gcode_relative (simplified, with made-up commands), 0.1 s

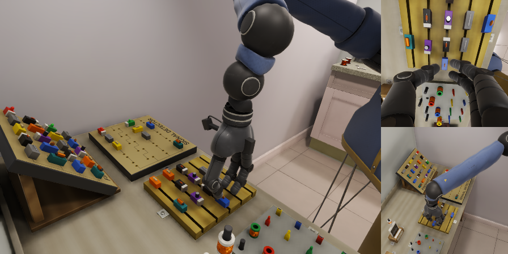R 596 190 854, 1 1 -100, -68 -73 -1, 21, tips 0 -22 176, 15 21 178, -15 21 178. Base. Camera 666 664 1261, 4 -88 -47, -99 -8 7

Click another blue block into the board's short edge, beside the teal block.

G91 G1 X0.0 Y0.2 Z-1.8
